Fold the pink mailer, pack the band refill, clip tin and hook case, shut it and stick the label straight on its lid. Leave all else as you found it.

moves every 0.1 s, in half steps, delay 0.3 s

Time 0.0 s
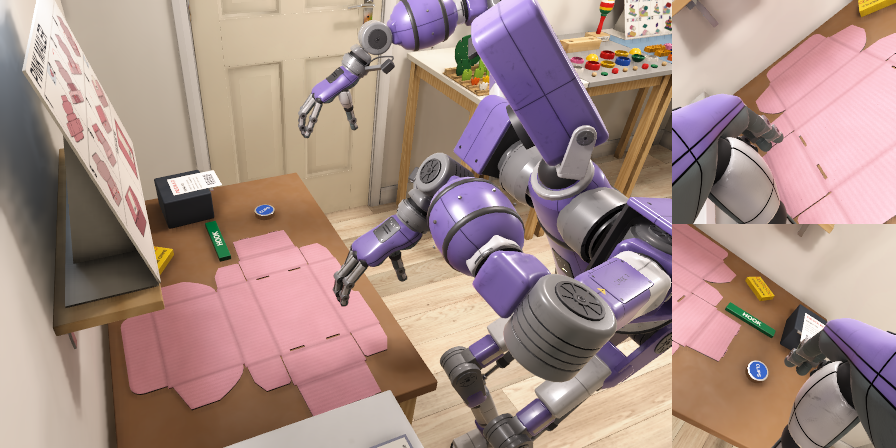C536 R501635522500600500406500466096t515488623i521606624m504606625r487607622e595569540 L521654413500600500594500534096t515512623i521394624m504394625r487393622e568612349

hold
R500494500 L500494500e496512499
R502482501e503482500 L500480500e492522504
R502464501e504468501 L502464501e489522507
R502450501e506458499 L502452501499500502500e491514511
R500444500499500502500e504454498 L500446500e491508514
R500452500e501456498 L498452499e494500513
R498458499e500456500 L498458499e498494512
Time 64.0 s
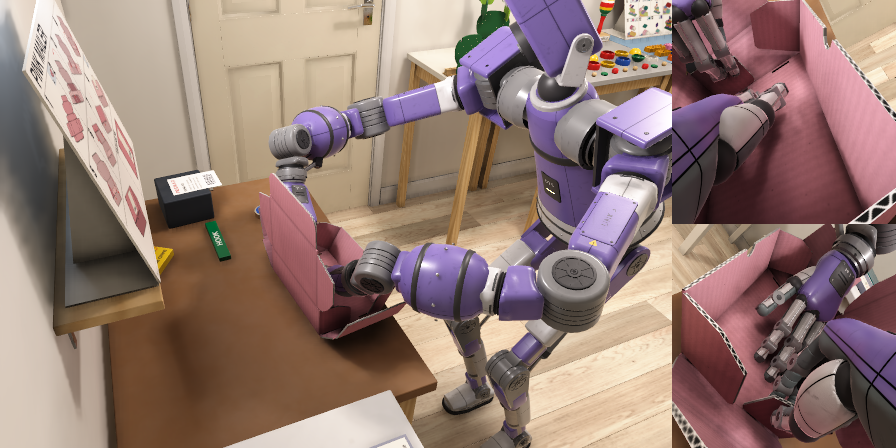C536 R482675462471594483549500413000t513541624i523553625m506553624r490542557e524639547 L508690433496600501563503423030t555396574i526357597m504345599r482356598e590631385

R496502499e496492499 L504520498r500501501
R496500499 L500498500m500529523r500500499
L497468503r500498497e469460513
L496450505i500498499r500497496e471452510
L499448502i500497497m501518513
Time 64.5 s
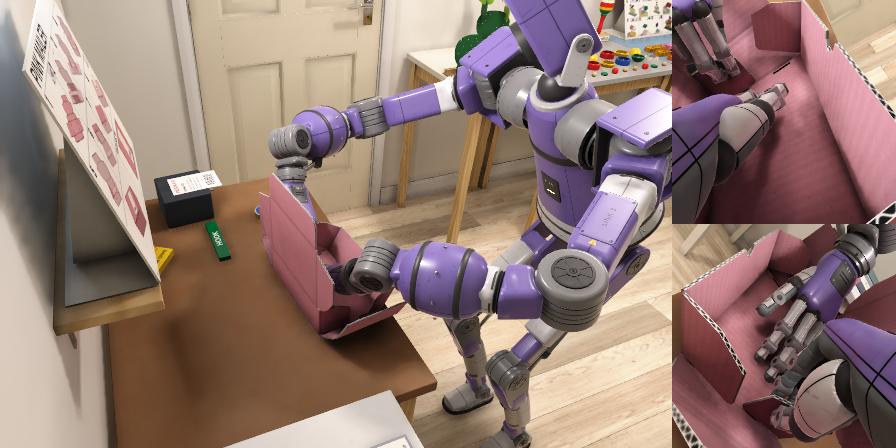C536 R482675462471594483549500413000t513541624i523553625m506553624r490543556e524639547 L507689433497600501563503423029t555396574i527359599m504347602r482358601e589631385

L510454498495498493500m501504503
L522460492498494496500i500498497m500482488
L540460483500486500500i500497497m500477482
L555454478503478503500m500481484
Rt509524489 L561452473505472507500m500490490
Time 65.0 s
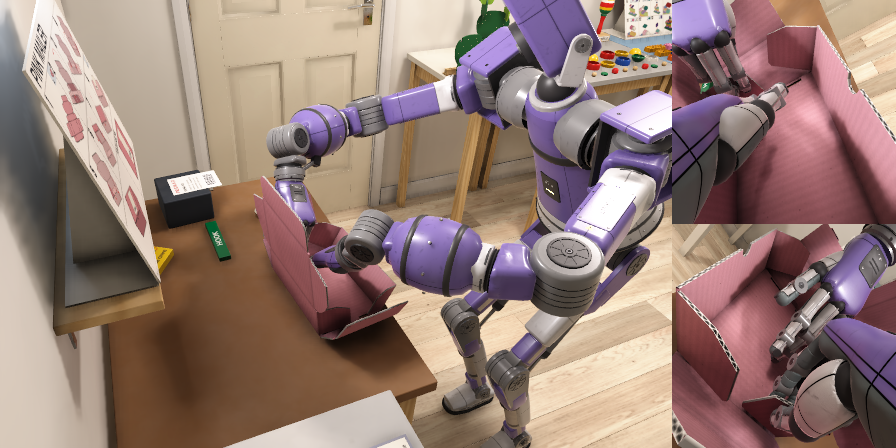C536 R482674462472594483549500413000t513541624i523553625m506553624r490543556e524638547 L508678434504600495563494423016t555396574i526359600m505372623r482359602e586623386

L561456470506468508500i501499498m500495495
L558460470508468509500
L554462472510466510500i500501500e586480465
L545468477508470509500
L535476482506478508500
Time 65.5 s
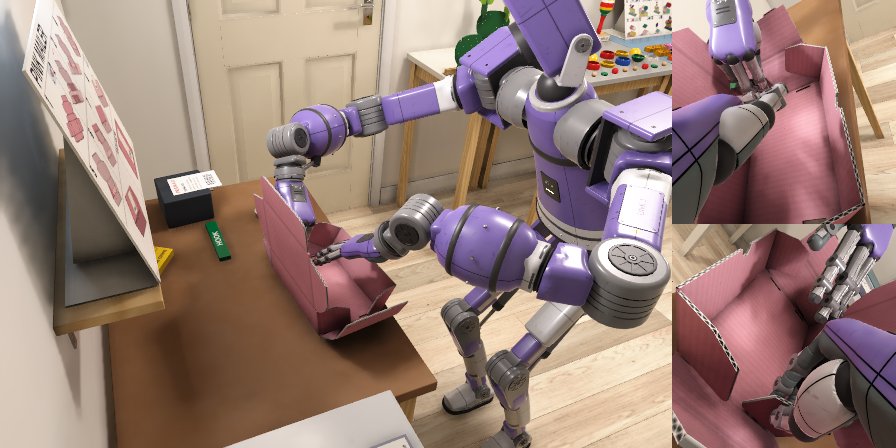C536 R482674462472594483549499413000t513541624i523553625m506553624r490543556e524638547 L521667428500600498578499437030t555396574i527356597m505347603r482358602e602617374

L519486490505488504500
hold
L500500500
hold
hold
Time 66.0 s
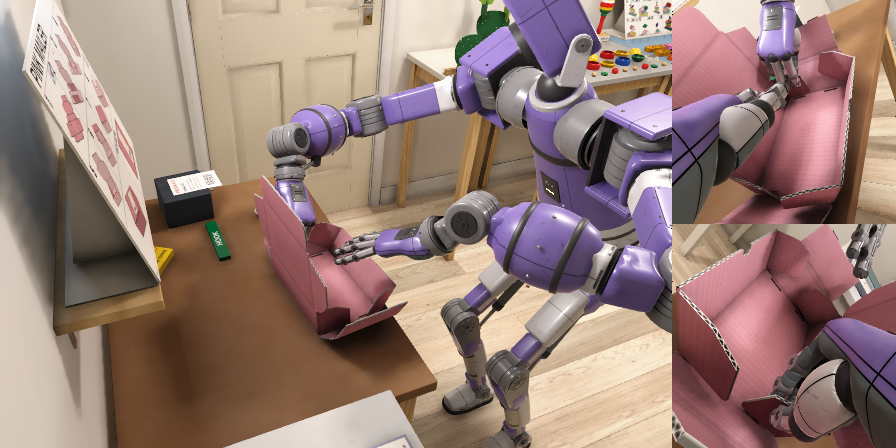C536 R482674462472594483549499413000t514541624i523553625m506553624r490543556e524638547 L531659422492600504590509456030t555396574i527357597m505346602r482358602e619614369

hold
L500500500
L502500501
hold
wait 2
Lt504502502i500502503m500501501
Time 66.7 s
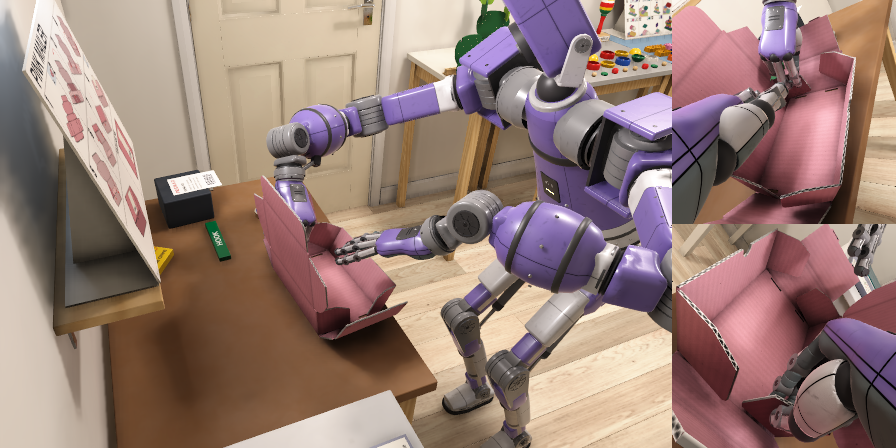C536 R482674462472594483549500413000t514541624i523553625m506553624r490543556e524638547 L531659423492600504590509457030t555396574i527357597m505346602r482358602e619614368

Lt520521513i500507508m500508507r500508506
Lt520550532i498522520m501519515r503552520
Lt497578545i497531523m501533520r506591498
Lt453591538i498524516m502533515r507588459
Rt510524489m499490495 Lt442571520i499514508m501528508r504549448
Lt459536505i500508504r502512467
Lt484517497
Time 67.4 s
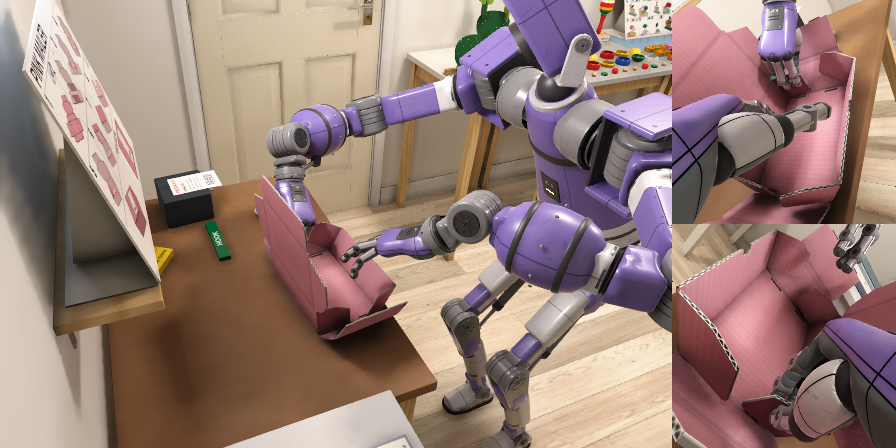C536 R482674462472594483549500413000t514541624i523553625m506553624r490543556e524638547 L531659423492600504590509457054t576440604i525376615m505366617r486412622e619614368

Lt492503499i500507502m500502500r500499494
L502500494500496503500t494495499i500510501m500507500
L507500485501490508500t496487500i500512500m500512500
Rm500491496 L513500475501484514500m500513500r500500499
L519502467503478521500t500496500i500502499m500505500
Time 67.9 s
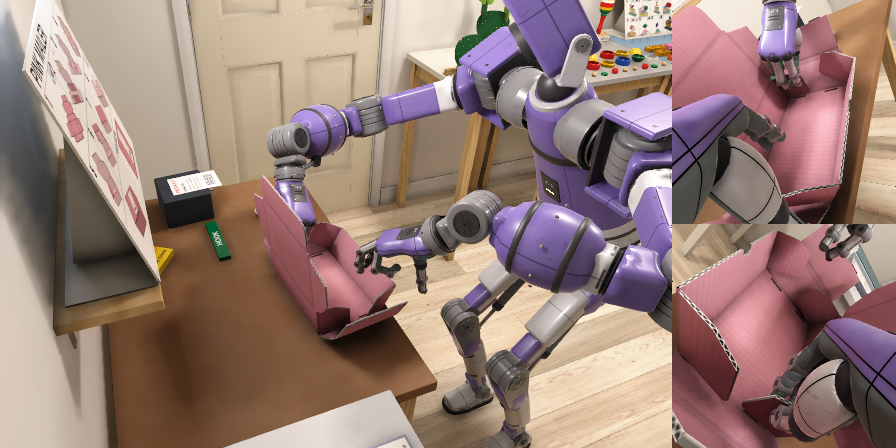C536 R482674462472594483549500413000t514541624i523553625m505553624r490543556e524638547 L531659423492600504590509457096t519510624i524396625m506393625r490460570e619614368

L522502461504472524500t500499500i500502500m500505500
L521502458504470527500
L517502460504472527500
L517502460504472527500
L519502458502470525500
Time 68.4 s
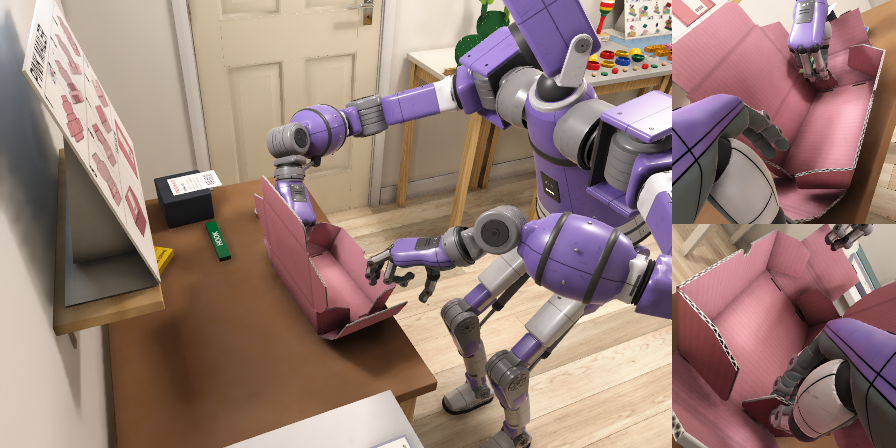C536 R482674462472594483549500413000t514541624i523553625m505553624r490543556e524638547 L535659416478597503593523472076t515498624i524407625m506406625r490459566e632616367

L517502460502470525500
L515504460504470527500
L512504460502472525500
L505514468504474514500
L498530480504478498500
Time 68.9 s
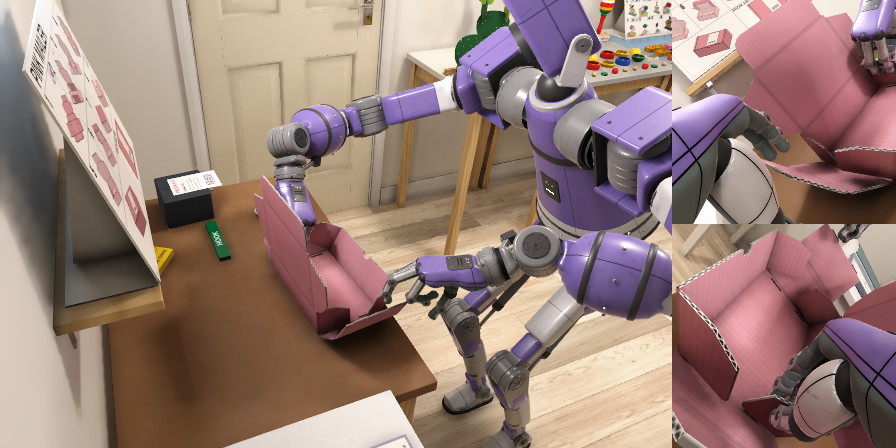C536 R482674462472594483549499413000t514541624i523553625m505553624r490543556e524638547 L539659405456590498590544497073t515497624i524409625m506409625r490459566e647618368

L484538500503478487500
L475538521504476483500e427538497
L471526541500472490500e407550503
L472510552497470503500
L481500557492474516500
